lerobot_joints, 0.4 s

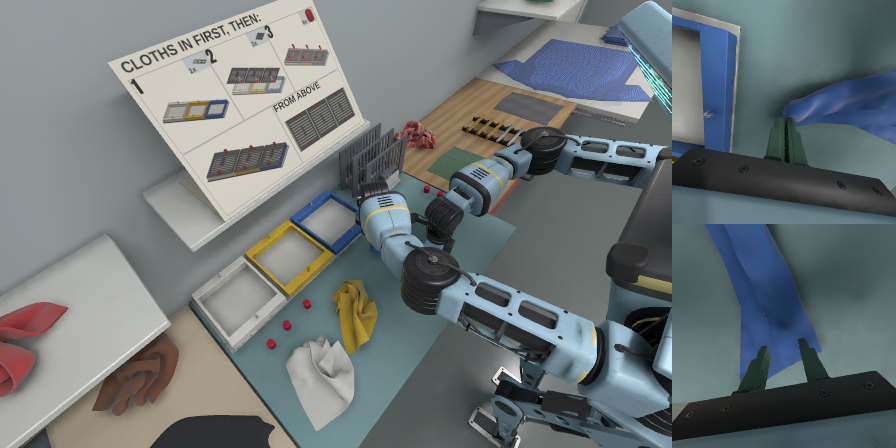R joints 109 -3 -100 75 87 -80 67, 473 85 38, 0 -1 -100, 20 -98 1, 40. L joints 111 15 -101 52 95 -79 -52, 641 150 50, -1 0 -100, -100 -2 1, 2. Torso joints 429. Base. Camera 282 596 821, 50 -42 -76, -71 -69 -9
{"right_j1.pos": 108.6, "right_j2.pos": -3.4, "right_j3.pos": -100.1, "right_j4.pos": 74.6, "right_j5.pos": 87.1, "right_j6.pos": -79.5, "right_j7.pos": 67.1, "right_grip.pos": 36, "left_j1.pos": 110.6, "left_j2.pos": 14.8, "left_j3.pos": -101.1, "left_j4.pos": 52.1, "left_j5.pos": 95.0, "left_j6.pos": -79.1, "left_j7.pos": -51.9, "left_grip.pos": 2, "t1.pos": 429.1, "forward.pos": 0.0, "left.pos": 0.0, "turn_left.pos": 0.0}

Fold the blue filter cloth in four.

{"right_j1.pos": 108.0, "right_j2.pos": -2.5, "right_j3.pos": -101.0, "right_j4.pos": 76.6, "right_j5.pos": 86.5, "right_j6.pos": -78.6, "right_j7.pos": 67.1, "right_grip.pos": 36, "left_j1.pos": 110.7, "left_j2.pos": 14.8, "left_j3.pos": -101.1, "left_j4.pos": 52.1, "left_j5.pos": 95.0, "left_j6.pos": -79.2, "left_j7.pos": -51.9, "left_grip.pos": 0, "t1.pos": 429.1, "forward.pos": 0.0, "left.pos": 0.2, "turn_left.pos": 0.0}
